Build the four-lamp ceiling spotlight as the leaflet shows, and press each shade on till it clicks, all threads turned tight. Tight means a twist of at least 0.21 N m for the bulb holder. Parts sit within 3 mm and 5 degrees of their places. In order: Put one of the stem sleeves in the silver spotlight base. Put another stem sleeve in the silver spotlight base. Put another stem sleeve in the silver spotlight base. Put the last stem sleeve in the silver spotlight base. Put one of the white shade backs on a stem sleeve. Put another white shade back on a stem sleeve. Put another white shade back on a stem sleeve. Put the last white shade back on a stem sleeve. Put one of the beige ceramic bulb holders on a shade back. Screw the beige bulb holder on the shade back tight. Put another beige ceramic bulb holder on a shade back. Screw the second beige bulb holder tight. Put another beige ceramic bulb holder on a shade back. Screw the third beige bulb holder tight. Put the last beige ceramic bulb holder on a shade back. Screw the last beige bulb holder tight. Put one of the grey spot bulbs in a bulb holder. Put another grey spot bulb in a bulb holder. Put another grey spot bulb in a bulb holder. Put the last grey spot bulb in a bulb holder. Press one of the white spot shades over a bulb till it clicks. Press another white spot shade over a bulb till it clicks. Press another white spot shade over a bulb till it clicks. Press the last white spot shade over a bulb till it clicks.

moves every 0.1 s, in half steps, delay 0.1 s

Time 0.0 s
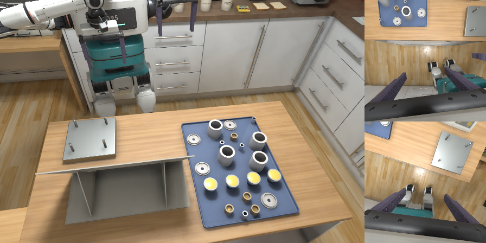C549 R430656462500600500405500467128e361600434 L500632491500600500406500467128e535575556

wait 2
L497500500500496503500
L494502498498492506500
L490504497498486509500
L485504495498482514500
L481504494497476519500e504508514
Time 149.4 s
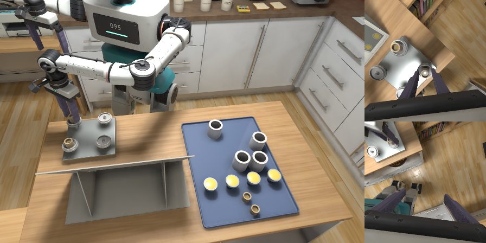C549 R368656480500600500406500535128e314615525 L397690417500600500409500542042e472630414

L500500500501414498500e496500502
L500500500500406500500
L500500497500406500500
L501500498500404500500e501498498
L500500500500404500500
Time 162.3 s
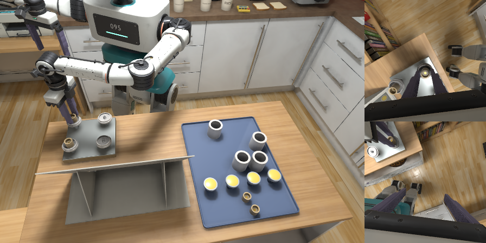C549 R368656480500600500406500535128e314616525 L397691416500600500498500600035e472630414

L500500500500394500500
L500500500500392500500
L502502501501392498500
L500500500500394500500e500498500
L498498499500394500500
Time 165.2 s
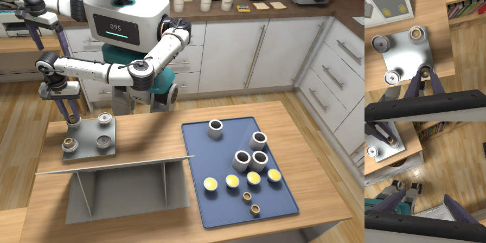C549 R368656480500600500406500535128e314616525 L397691416500600500400500509028e472631415

L500500500500606500500e500494500
L500500500500606500500
L500500500500606500500
L500500500500608500500
L500500500500608500500e501492498
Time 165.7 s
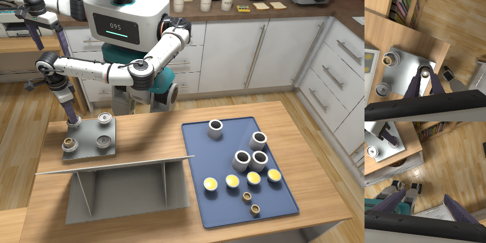C549 R368656480500600500406500535128e314616525 L397691417500600500454500589028e472630415

L500500500500606500500
L500500500500606500500
L500500500500608500500
L500500500500608500500
L500500500500606500500e500494500
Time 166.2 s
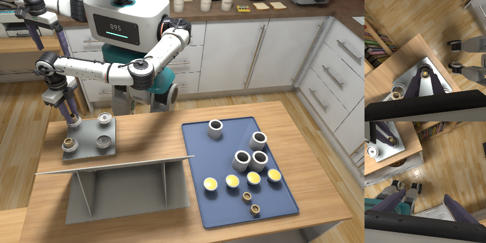C549 R368656480500600500406500535128e314616525 L397691417500600500551500586028e472630415

L501500498500606500500
L501500498500606500500
L501500498500606500500
L500500500500608500500e501492498
L500500500500608500500
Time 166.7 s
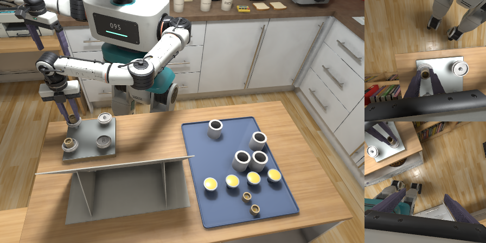C549 R368656480500600500406500535128e314616525 L397691417500600500600500504028e472629414

L500500500500606500500
L500500500500606500500
L500500500500608500500
L500500500500600500510
L500500500500562500507
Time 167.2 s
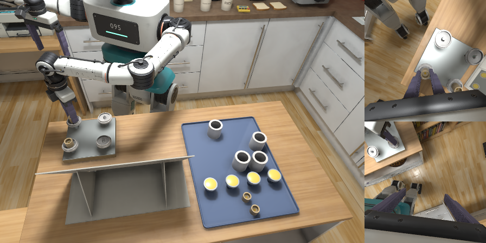C549 R368656480500600500406500535128e314616525 L397691417500600500557500418028e472629414

L500500500500522500500e498490499
hold
L500500500500492500500
L500500500500456500500
L500500500500416500500
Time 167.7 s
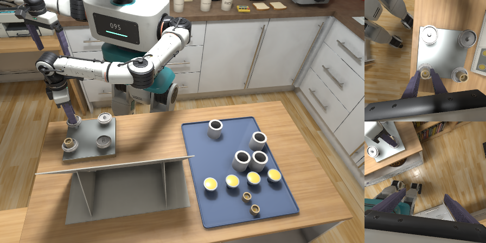C549 R368656480500600500406500535128e314615525 L397691417500600500547500412035e472628414

L500500500500398500500
L500500500500394500500
L500500500500394500500e501496498
L500500500500396500500
L500500500500396500500
